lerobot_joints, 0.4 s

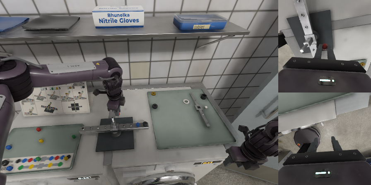R joints 103 81 -125 115 -69 -7 -60, 369 -370 79, 0 0 -100, 4 -100 0, 46. L joints 98 29 -113 81 -72 10 48, 554 174 125, 0 0 -100, 100 -6 0, 17. Torso joints 811. Base. Camera 144 12 677, 72 8 -69, 11 -99 0
{"right_j1.pos": 103.5, "right_j2.pos": 80.6, "right_j3.pos": -124.9, "right_j4.pos": 115.3, "right_j5.pos": -68.9, "right_j6.pos": -7.3, "right_j7.pos": -59.8, "right_grip.pos": 41, "left_j1.pos": 98.2, "left_j2.pos": 29.1, "left_j3.pos": -113.1, "left_j4.pos": 80.7, "left_j5.pos": -72.2, "left_j6.pos": 9.7, "left_j7.pos": 48.5, "left_grip.pos": 15, "t1.pos": 811.4, "forward.pos": 0.0, "left.pos": 0.0, "turn_left.pos": 0.0}

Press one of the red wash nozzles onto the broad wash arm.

{"right_j1.pos": 103.4, "right_j2.pos": 80.4, "right_j3.pos": -124.9, "right_j4.pos": 115.3, "right_j5.pos": -68.8, "right_j6.pos": -7.3, "right_j7.pos": -59.7, "right_grip.pos": 41, "left_j1.pos": 100.0, "left_j2.pos": 23.0, "left_j3.pos": -113.1, "left_j4.pos": 88.5, "left_j5.pos": -71.0, "left_j6.pos": 9.1, "left_j7.pos": 73.0, "left_grip.pos": 0, "t1.pos": 812.0, "forward.pos": 0.0, "left.pos": 0.0, "turn_left.pos": 0.0}
